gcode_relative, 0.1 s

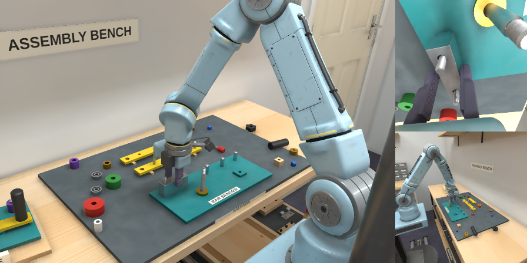R 462 66 64, 1 0 -100, -100 0 -1, 30. Base. Camera -161 614 622, 64 -63 -44, -68 -73 5

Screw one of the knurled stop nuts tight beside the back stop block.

G91 G1 X6.2 Y-6.5 Z15.2
